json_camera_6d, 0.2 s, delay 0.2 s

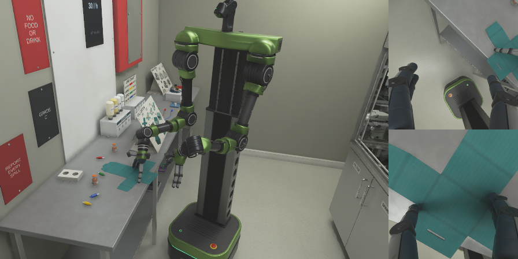R -330 252 1603, -29 89 35, -32 -44 84, 126, tips 0 -75 146, 12 74 147, -12 75 146. L -120 229 1374, -41 86 30, -45 -48 75, 126, tips 0 75 145, 12 -74 147, -12 -74 147. Base. Camera 1780, 7 -91 -41
{"right": {"position": [-0.330, 0.252, 1.603], "rotation": [-0.903, -0.134, -0.407, -0.315, -0.436, 0.843], "gripper": 0.126, "thumb": [0.000, -0.075, 0.146], "index": [0.012, 0.074, 0.147], "middle": [-0.012, 0.075, 0.146]}, "left": {"position": [-0.120, 0.229, 1.374], "rotation": [-0.795, -0.170, -0.583, -0.451, -0.477, 0.754], "gripper": 0.126, "thumb": [0.000, 0.075, 0.145], "index": [0.012, -0.074, 0.147], "middle": [-0.012, -0.074, 0.147]}, "base": [0.000, 0.000, 0.000]}

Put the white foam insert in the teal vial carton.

{"right": {"position": [-0.331, 0.257, 1.599], "rotation": [-0.909, -0.139, -0.394, -0.301, -0.437, 0.848], "gripper": 0.126, "thumb": [0.000, -0.075, 0.146], "index": [0.012, 0.074, 0.147], "middle": [-0.012, 0.071, 0.148]}, "left": {"position": [-0.121, 0.229, 1.374], "rotation": [-0.795, -0.170, -0.582, -0.451, -0.477, 0.755], "gripper": 0.126, "thumb": [0.000, 0.075, 0.145], "index": [0.012, -0.074, 0.147], "middle": [-0.012, -0.074, 0.147]}, "base": [0.000, 0.000, 0.000]}
